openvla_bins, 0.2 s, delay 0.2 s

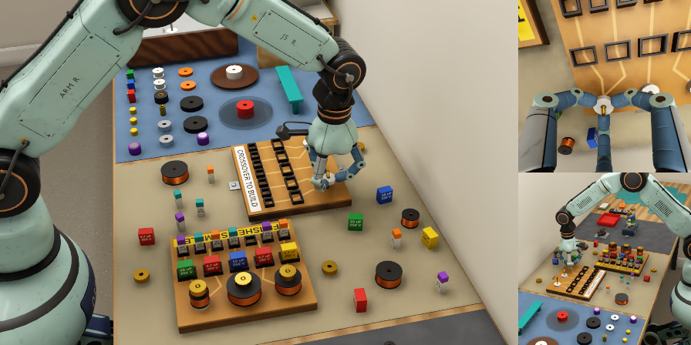R 133 15 1197, 0 78 63, 47 -56 69, 23, tips 0 -20 132, 16 9 132, -17 9 132. Base. Camera 809, -5 -78 -63

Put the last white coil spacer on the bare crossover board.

128 131 131 128 128 128 15 128 128 128 128 128 128 128 128 128 128 128 128
